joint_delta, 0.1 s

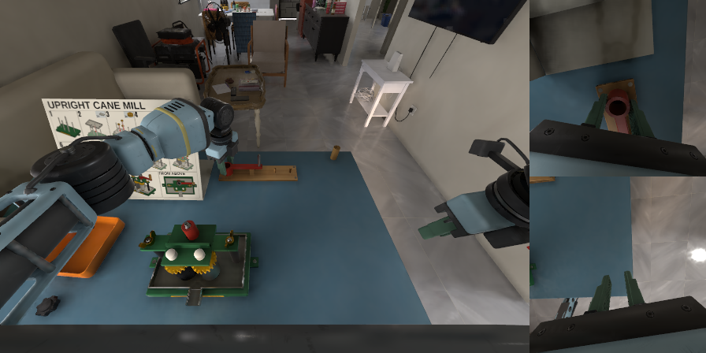R joints 109 81 -70 143 93 -93 53, 341 -312 188, 18 4 -98, 16 -99 -1, 24. L joints 105 10 -87 46 81 -84 101, 654 133 36, 1 2 -100, 91 -42 0, 37. Torso joints 423. Base. Head 0 48. Camera 184 0 509, 67 0 -74, 0 -100 0

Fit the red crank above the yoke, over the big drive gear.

R500501500501500500500500 L510505506512502487506463
